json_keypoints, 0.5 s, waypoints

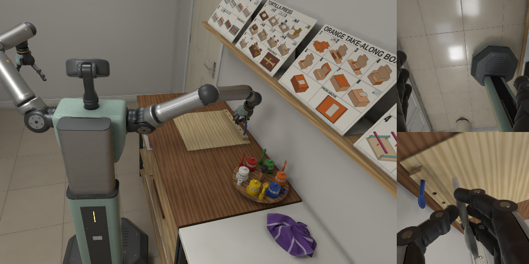R 270 -798 208, 45 8 -89, 8 99 14, 7, tips 0 -14 144, 23 -1 145, 0 12 147, -23 3 145. L 489 413 319, 0 0 -100, 0 -100 0, 126, tips 0 76 145, 23 -74 147, 0 -74 147, -23 -74 147. Base. Camera -1092 -252 1104, 80 -18 -58, -14 -98 12
{"right": {"points": [216.2, -808.0, 314.4, 269.2, -811.3, 205.9, 271.5, -784.2, 209.7], "thumb": [0.0, -13.6, 143.9], "index": [23.0, -1.0, 144.8], "middle": [0.0, 11.6, 147.0], "ring": [-23.0, 3.5, 144.8]}, "left": {"points": [489.7, 413.0, 439.1, 489.5, 339.8, 319.1, 489.5, 485.9, 319.0], "thumb": [0.0, 75.7, 144.9], "index": [23.0, -74.1, 146.5], "middle": [0.0, -74.1, 146.5], "ring": [-23.0, -74.1, 146.5]}, "base": [0.0, 0.0, 0.000]}

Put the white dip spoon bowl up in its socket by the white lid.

{"right": {"points": [92.0, -797.1, 340.6, 144.8, -796.1, 232.4, 146.4, -776.4, 235.2], "thumb": [0.0, -10.6, 142.9], "index": [23.0, -1.5, 144.3], "middle": [0.0, 2.6, 144.0], "ring": [-23.0, 4.3, 144.5]}, "left": {"points": [489.7, 413.2, 439.2, 489.5, 339.8, 319.4, 489.5, 485.9, 319.0]}}
